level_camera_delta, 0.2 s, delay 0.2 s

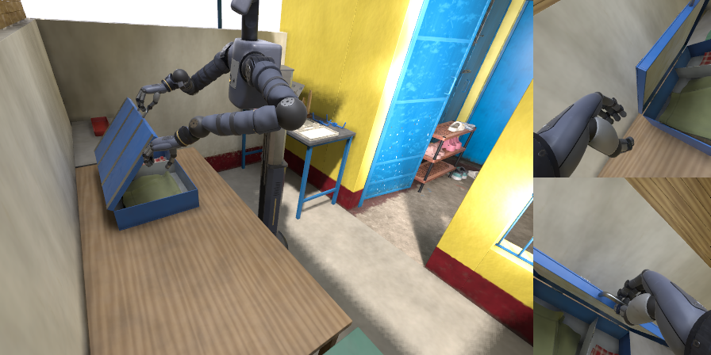R -528 389 1175, -37 90 -24, -75 -44 -49, 0, tips 16 40 123, 22 54 124, 4 56 124, -13 57 122, -27 54 109. L -358 476 838, -30 95 0, 95 30 2, 40, tips 15 -20 124, 21 -74 126, 4 -74 126, -13 -75 122, -28 -77 110. Base. Camera 806, 4 52 85, 100 -7 0

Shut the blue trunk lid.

R544533525500500501500t503528486i498487494m500495497r501496498l500500500 L504498502500500500501t500500500i500500500m500500500r500500500l500500500
